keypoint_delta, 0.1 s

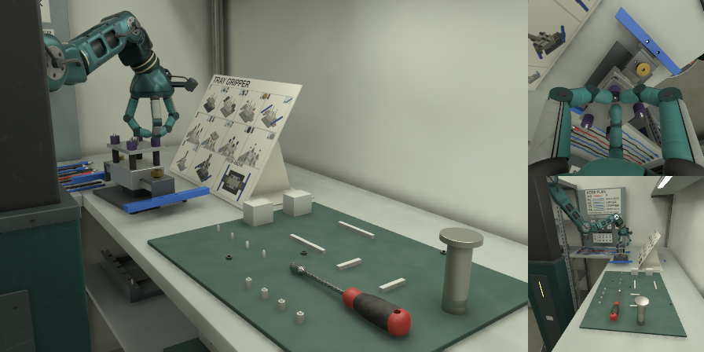R -246 214 1137, 0 100 -1, -65 -1 -76, 14, tips 0 -15 136, 13 7 137, -14 8 137. Base. Camera 361, 0 26 97, 100 0 0

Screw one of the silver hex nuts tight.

R501500500499500508500501496i500500500m501500500 B500500500
